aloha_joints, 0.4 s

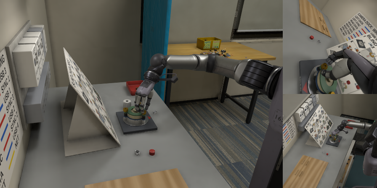R joints 115 112 72 110 -79 -59 -26, 391 -408 82, 10 5 -99, 92 37 11, 27, tips 12 20 104, 20 59 105, 5 59 105, -8 34 55. Torso joints 657. Base. Camera 872 263 546, -51 -74 -43, -83 56 4
[2.008, 1.962, 1.262, 1.929, -1.373, -1.027, -0.460, 0.33, 0.012, 0.020, 0.104, 0.020, 0.059, 0.105, 0.005, 0.059, 0.105, -0.008, 0.034, 0.055, 0.657, 0.000, 0.000, 0.000]

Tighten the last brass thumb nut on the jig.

[2.063, 1.622, 1.087, 1.433, -0.833, -1.484, -1.468, 0.33, 0.012, 0.019, 0.104, 0.020, 0.058, 0.105, 0.005, 0.059, 0.105, -0.009, 0.034, 0.055, 0.657, 0.000, 0.000, 0.000]
